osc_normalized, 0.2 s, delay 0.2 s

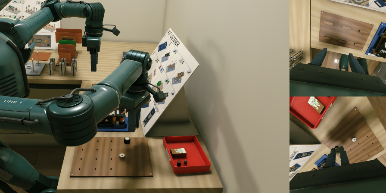R 484 -73 78, 0 0 -100, -52 -85 0, 15. L 347 284 131, 0 0 -100, -2 -100 0, 68. Base. Camera 409 -849 584, 12 88 -46, 99 -9 7

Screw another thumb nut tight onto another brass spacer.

[-0.106, 0.210, 0.012, 0.001, -0.001, 0.604, 0.83, 0.000, 0.000, 0.000, 0.000, 0.000, 0.000, -0.24, 0.000, 0.000, 0.000]
